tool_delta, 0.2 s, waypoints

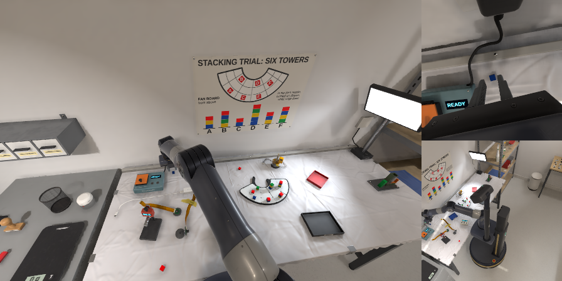R -223 713 648, -6 98 20, 96 1 28, 28. Base. Head -8 38. Camera 758, 0 62 79, 100 0 0

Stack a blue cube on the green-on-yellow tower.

R497502518500500499500 B500500500
